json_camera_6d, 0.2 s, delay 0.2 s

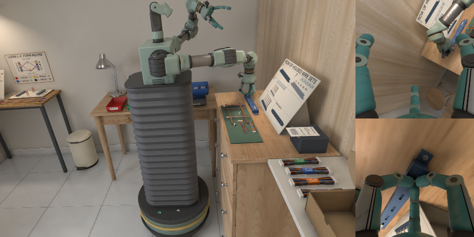R 463 -153 1596, 9 89 44, 99 -6 -9, 5, tips 0 -11 132, 9 5 132, -9 5 133. L 279 -616 1532, 79 58 -20, -58 61 -54, 142, tips 0 82 147, 71 -41 147, -71 -41 147. Base. Camera 1588, -9 -89 -45
{"right": {"position": [0.463, -0.153, 1.596], "rotation": [0.049, -0.448, 0.893, 0.994, -0.061, -0.085], "gripper": 0.005, "thumb": [0.000, -0.011, 0.132], "index": [0.009, 0.005, 0.132], "middle": [-0.009, 0.005, 0.133]}, "left": {"position": [0.279, -0.616, 1.532], "rotation": [0.187, -0.545, -0.817, -0.582, 0.609, -0.539], "gripper": 0.142, "thumb": [0.000, 0.082, 0.147], "index": [0.071, -0.041, 0.147], "middle": [-0.071, -0.041, 0.147]}, "base": [0.000, 0.000, 0.000]}

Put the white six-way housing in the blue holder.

{"right": {"position": [0.463, -0.139, 1.603], "rotation": [0.048, -0.447, 0.893, 0.995, -0.054, -0.081], "gripper": 0.004, "thumb": [0.000, 0.005, 0.121], "index": [-0.011, -0.007, 0.114], "middle": [0.011, -0.008, 0.113]}, "left": {"position": [0.279, -0.616, 1.533], "rotation": [0.188, -0.546, -0.817, -0.582, 0.608, -0.540], "gripper": 0.142, "thumb": [0.000, 0.082, 0.147], "index": [0.071, -0.041, 0.147], "middle": [-0.071, -0.041, 0.147]}, "base": [0.000, 0.000, 0.000]}
